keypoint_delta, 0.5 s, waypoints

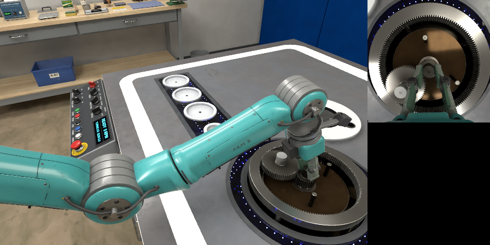R 288 473 445, 33 94 10, 28 1 -96, 25. Camera 538, -3 58 82, 100 5 0

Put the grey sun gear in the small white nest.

R500472500507501476493500523
